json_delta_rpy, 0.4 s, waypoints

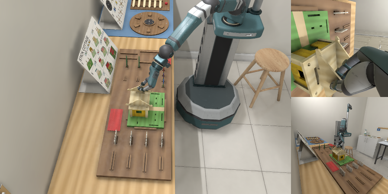R 638 -558 163, -4 -71 -70, 98 10 -15, 0, tips 15 39 125, 21 54 125, 3 52 125. Base. Camera 1631 -481 1258, -65 -3 -76, -6 100 1

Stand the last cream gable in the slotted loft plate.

{"arm": {"position": {"x": -0.2, "y": 0.2, "z": -1.9}, "rotation": {"roll": -0.1, "pitch": -0.1, "yaw": -0.6}, "thumb": {"thumb_x": -0.5, "thumb_y": 12.1, "thumb_z": -4.0}, "index": {"index_x": -0.5, "index_y": -7.0, "index_z": -2.6}, "middle": {"middle_x": 1.2, "middle_y": -5.0, "middle_z": -2.1}}, "base": {"forward": -0.3, "left": 0.0, "turn_left": 0.0}}
